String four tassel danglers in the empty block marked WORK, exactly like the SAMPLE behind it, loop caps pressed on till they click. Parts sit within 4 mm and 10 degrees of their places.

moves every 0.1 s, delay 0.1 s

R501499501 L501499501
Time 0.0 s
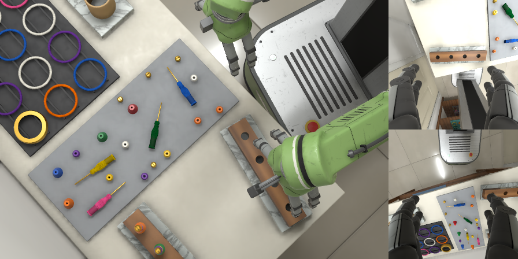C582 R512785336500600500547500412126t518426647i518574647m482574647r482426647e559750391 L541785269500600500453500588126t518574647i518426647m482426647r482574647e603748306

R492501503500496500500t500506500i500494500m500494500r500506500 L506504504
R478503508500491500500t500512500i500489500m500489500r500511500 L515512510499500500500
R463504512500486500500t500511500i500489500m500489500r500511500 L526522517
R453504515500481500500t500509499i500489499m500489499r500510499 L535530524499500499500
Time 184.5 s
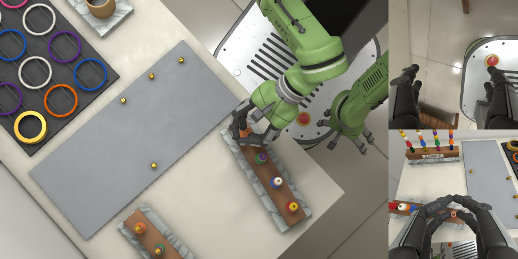C582 R523806290452577458434500575000t518493646i518507646m482513647r482487647e528796379 L606936310518598490420520557126t518574647i518426647m482426647r482574647e623809345

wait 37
Ri500498499
Rt500497500i500502500m500498499r500502499
Rt500491501i500509501m500503500r500497500
Rt500488501i500512501m500506500r500494500
Rr500493500
Rr500495500
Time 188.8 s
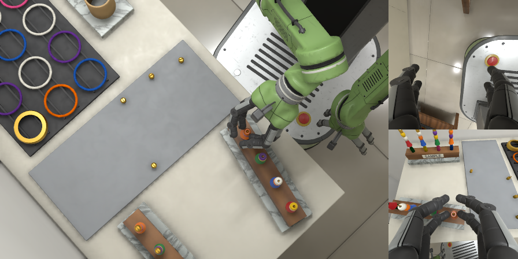C582 R523806290452577458434500575018t518482647i518516647m482518647r482483647e528796379 L606936310518598490420520557126t518574647i518426647m482426647r482574647e623809345

Rr500498500
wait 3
R500499501
hold
R499497500
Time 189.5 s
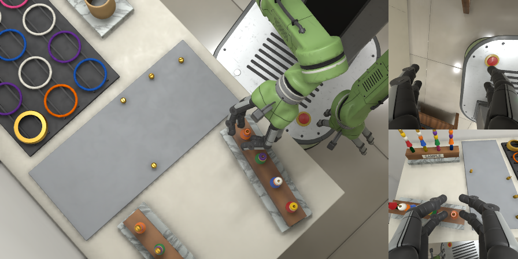C582 R523806290452577458434500575022t518481647i518519647m482519647r482481647e528796379 L606936310518598490420520557126t518574647i518426647m482426647r482574647e623809345

R496492500
R489489497500499500500
R473496492500497500500
R457505488500496500500
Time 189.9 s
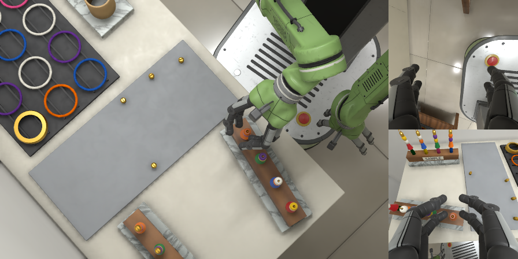C582 R520803289452577457433500575022t518481647i518519647m482519647r482481647e528795378 L606936310517598490420520557126t518574647i518426647m482426647r482574647e623809345

R448511485500496500500
R444515483499495500500
R442518483499495500500
R444519484499495500500
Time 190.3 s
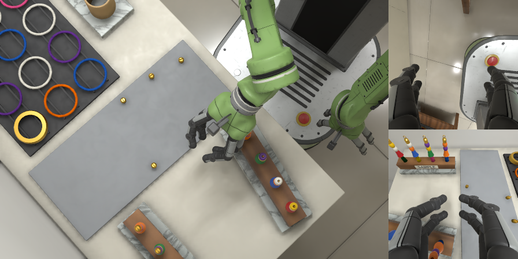C582 R497809282456577454428500570022t518481647i518519647m482519647r482481647e525799377 L606936310518598490420520557126t518574647i518426647m482426647r482574647e623809345

R449519485499495500500
R457520488499496501500
R469520492
R480519495500499501500
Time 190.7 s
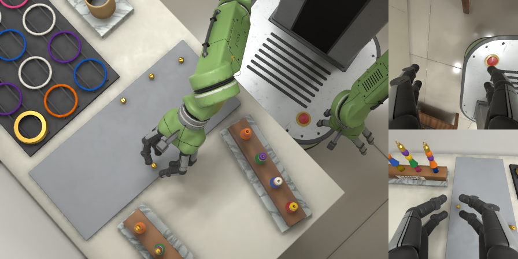C582 R477817276458577451424500565022t518481647i518519647m482519647r482481647e522801373 L606936310518598490420520557126t518574647i518426647m482426647r482574647e623809345

R491515498500499500500
R498510500
R501506501
R501503500
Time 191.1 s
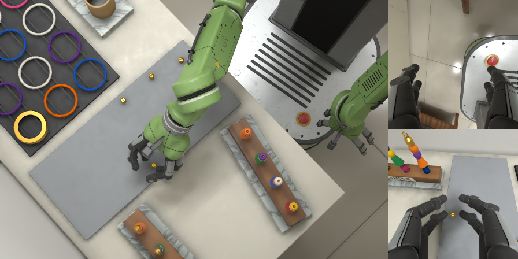C582 R473823275459577451424500565022t518481647i518519647m482519647r482481647e522802374 L606936310518598490420520557126t518574647i518426647m482426647r482574647e623809345

R500501500
hold
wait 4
R501499501
hold
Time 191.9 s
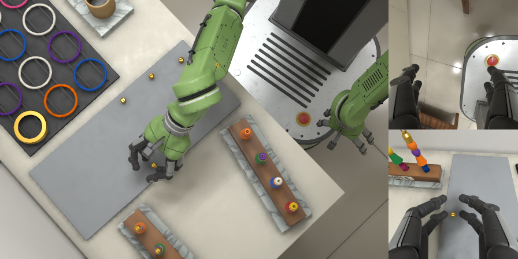C582 R473824275459577451424500565022t518481647i518519647m482519647r482481647e522803374 L606936310518598490420520557126t518574647i518426647m482426647r482574647e623809345

hold
R501509500
R501517500
R501516500
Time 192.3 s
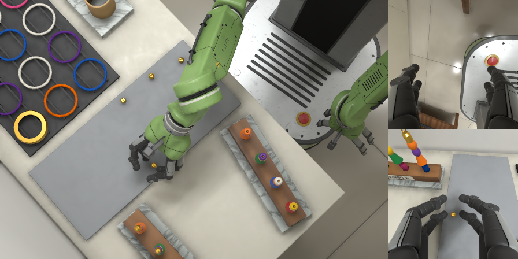C582 R474826275459577451424500565022t518481647i518519647m482519647r482481647e522803375 L606936310518598490420520557126t518574647i518426647m482426647r482574647e623809345

R501510500
hold
R500501501
hold
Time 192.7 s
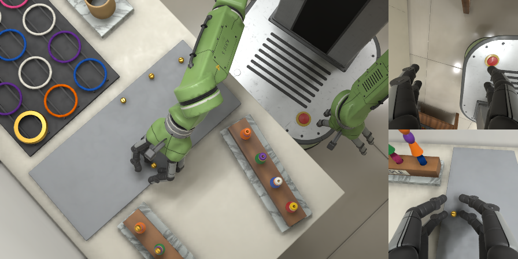C582 R474830275459577451424500565022t518481647i518519647m482519647r482481647e522804375 L606936310518598490420520557126t518574647i518426647m482426647r482574647e623809345

hold
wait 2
Rt500505500i500494500m500495500r500505500
hold
Rt500506500i500494500m500495500r500505500
